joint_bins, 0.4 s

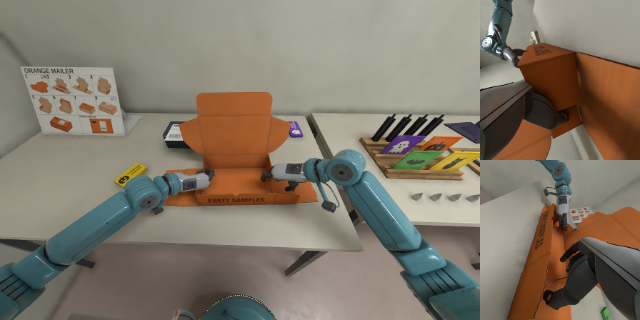R joints 38 29 -31 113 58 -72 -34, 496 -87 53, 24 11 -96, 26 95 17, 45, tips 14 6 122, 15 89 122, 6 44 75. L joints 21 44 -31 119 40 -33 -67, 536 166 40, 86 2 -50, -2 100 0, 0, tips 15 -39 124, 20 -51 126, 5 -51 125. Torso joints 228. Base. Head 5 47. Camera 180 6 502, 68 6 -73, 9 -100 0

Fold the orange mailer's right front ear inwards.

133 151 152 146 176 98 123 120 128 128 128 128 128 128 128 128 128 128 128 128 128 128 128 128 0 128 128 128 128 128 128 128 128 128 128 128 128 128 128 128
